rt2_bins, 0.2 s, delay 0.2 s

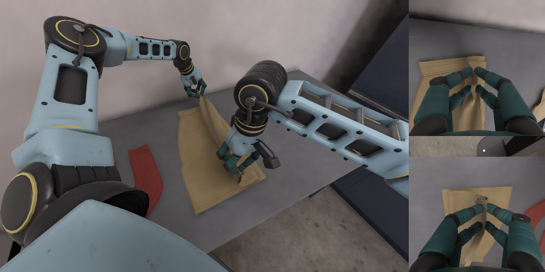R 349 114 377, 0 0 -100, -88 47 0, 1, tips 18 4 129, 19 21 129, -19 19 129, -19 3 128. L 610 456 318, 41 -7 -91, 80 -46 40, 0, tips 19 3 132, 19 -14 130, -19 -16 129, -19 2 131. Base. Head 37 49. Camera 117 50 738, 52 40 -75, 60 -80 0

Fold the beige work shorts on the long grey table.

0 128 128 128 128 128 128 255 128 128 128 128 128 128 128 128 128 128 128 128 130 127 128 128 128 128 254 128 128 128 128 128 128 128 128 128 128 128 128 126 129 128 128 128
